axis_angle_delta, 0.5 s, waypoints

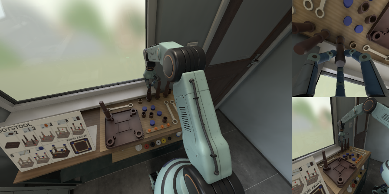R 610 -17 206, -1 0 -100, 12 99 0, 23, tips 0 -20 147, 17 9 147, -17 10 147. Base. Camera 44 187 743, 63 -19 -75, -29 -96 0

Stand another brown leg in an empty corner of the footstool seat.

position: -0.1 0.1 2.3; rotation: 0.00 0.08 1.00 0.5; gripper: 0.5; thumb: 0.0 1.2 -0.6; index: -1.5 -0.9 -0.9; middle: 1.6 -1.0 -0.9
base: 0.0 0.0 0.0
